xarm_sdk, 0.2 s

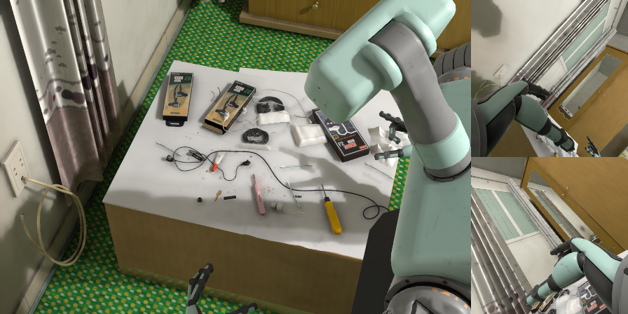R 275 -447 495, 98 15 14, 9 -93 35, 59, tips 13 -10 103, 13 86 105, 5 37 63. L 456 50 593, -44 -89 7, -89 44 -10, 81, tips 13 10 103, 18 -89 104, 3 -89 105. Camera 244 683 1711, 19 -62 -76, -96 -28 -1
right.set_servo_cartesian([274.6, -446.9, 494.9, 68.7, -68.1, 118.3])
right.set_gripper_position(618)
right.move_thumb(12.8, -9.8, 103.5)
right.move_index(13.0, 86.1, 104.9)
right.move_middle(4.9, 36.6, 63.0)
left.set_servo_cartesian([455.9, 50.4, 593.4, -55.5, -82.8, 119.3])
left.set_gripper_position(850)
left.move_thumb(12.7, 10.3, 103.3)
left.move_index(17.8, -89.0, 104.3)
left.move_middle(3.4, -89.5, 105.3)

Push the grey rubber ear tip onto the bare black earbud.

right.set_servo_cartesian([301.8, -435.6, 489.9, 80.2, -71.0, 106.8])
right.set_gripper_position(418)
right.move_thumb(12.7, 1.9, 99.5)
right.move_index(12.9, 73.5, 95.9)
right.move_middle(4.9, 36.5, 62.5)
left.set_servo_cartesian([455.9, 50.7, 593.4, -55.4, -82.8, 119.3])
